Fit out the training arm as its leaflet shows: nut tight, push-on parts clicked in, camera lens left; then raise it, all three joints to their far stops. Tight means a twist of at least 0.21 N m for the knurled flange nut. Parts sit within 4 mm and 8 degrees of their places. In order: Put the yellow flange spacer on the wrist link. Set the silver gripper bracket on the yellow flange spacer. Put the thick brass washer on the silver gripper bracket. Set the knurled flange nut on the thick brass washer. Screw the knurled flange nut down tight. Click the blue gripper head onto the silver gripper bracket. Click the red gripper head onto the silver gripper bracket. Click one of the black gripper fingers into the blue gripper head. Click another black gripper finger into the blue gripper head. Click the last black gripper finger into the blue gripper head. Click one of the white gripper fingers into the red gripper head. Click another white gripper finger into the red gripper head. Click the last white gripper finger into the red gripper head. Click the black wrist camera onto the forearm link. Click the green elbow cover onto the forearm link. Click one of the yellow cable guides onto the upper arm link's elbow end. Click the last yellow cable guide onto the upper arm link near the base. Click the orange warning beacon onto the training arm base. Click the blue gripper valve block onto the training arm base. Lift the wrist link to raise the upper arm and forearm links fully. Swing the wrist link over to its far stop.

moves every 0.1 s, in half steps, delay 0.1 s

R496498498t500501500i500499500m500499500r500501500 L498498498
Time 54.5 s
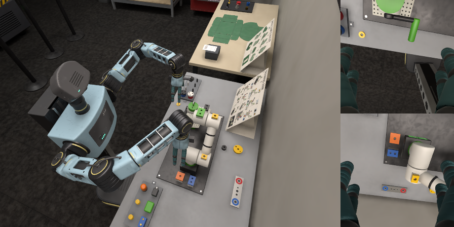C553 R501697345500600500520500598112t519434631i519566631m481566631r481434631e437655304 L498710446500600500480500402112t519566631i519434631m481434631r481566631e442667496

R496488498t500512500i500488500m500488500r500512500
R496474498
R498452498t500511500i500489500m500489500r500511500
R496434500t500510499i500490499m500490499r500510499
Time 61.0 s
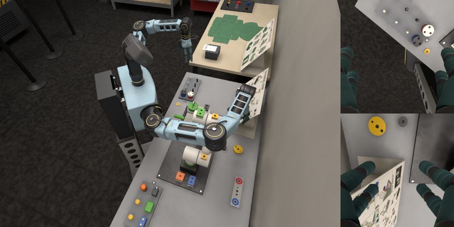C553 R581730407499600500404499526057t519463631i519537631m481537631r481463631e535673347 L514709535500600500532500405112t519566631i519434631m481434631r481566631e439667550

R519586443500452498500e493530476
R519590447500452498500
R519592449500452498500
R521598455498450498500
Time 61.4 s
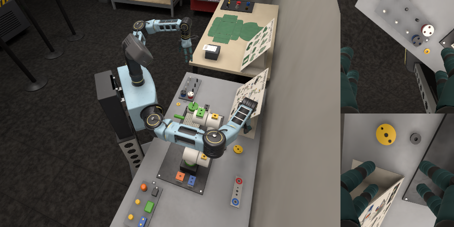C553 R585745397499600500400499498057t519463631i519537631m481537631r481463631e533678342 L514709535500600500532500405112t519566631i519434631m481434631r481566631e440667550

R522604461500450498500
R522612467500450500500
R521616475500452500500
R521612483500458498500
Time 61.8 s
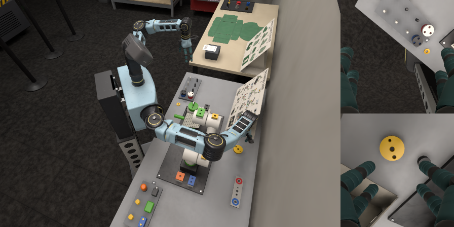C553 R589763391499600500405499470057t519463631i519537631m481537631r481463631e534685342 L514709535500600500532500405112t519566631i519434631m481434631r481566631e440667550

R519596491500464498500
R512564497
R506532498500488498500
hold
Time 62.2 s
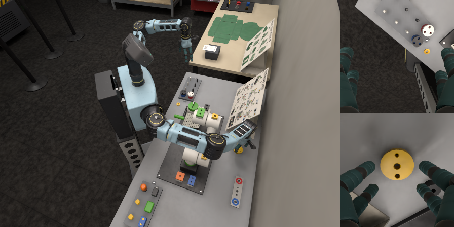C553 R592778389499600500412499452057t519463631i519537631m481537631r481463631e536693347 L514709535500600500532500405112t519566631i519434631m481434631r481566631e439667550

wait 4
R498498500
R498498502
hold
R500498502
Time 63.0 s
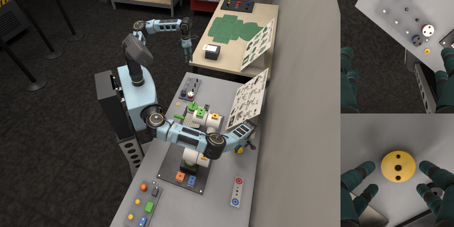C553 R592778390499600500413499451057t519463631i519537631m481537631r481463631e536694347 L514709535500600500532500405112t519566631i519434631m481434631r481566631e440667550

hold
R498498500
hold
hold
R498516494500500498500
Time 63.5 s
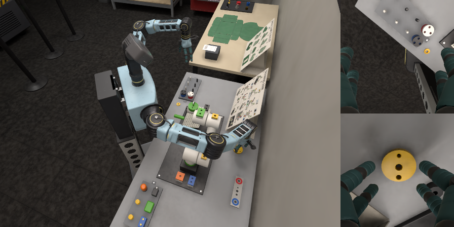C553 R592778390499600500413499451057t519463631i519537631m481537631r481463631e536694347 L514709535500600500532500405112t519566631i519434631m481434631r481566631e440667550

R497534490
R497542490
R496536494
R498520498
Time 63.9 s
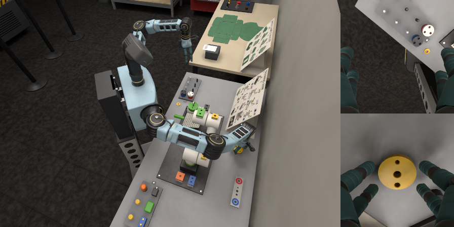C553 R592783389500600500413500451057t519463631i519537631m481537631r481463631e536696348 L514709535500600500532500405112t519566631i519434631m481434631r481566631e440667550

hold
hold
Rt500506500i500494500m500494500r500506500
Rt500512500i500488500m500488500r500512500
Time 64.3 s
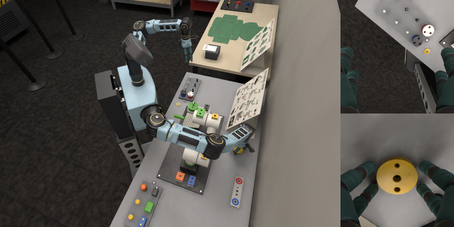C553 R592785389500600500413500451057t519463631i519537631m481537631r481463631e536697348 L514709535500600500532500405112t519566631i519434631m481434631r481566631e440667550

Rt500512500i500488500m500488500r500512500
Rt500505500i500495500m500495500r500504500
Rt500503499i500494499m500494499r500505499
Rt500507497i500487497m500487497r500512497
Rt500510497i500483496m500483496r500516496
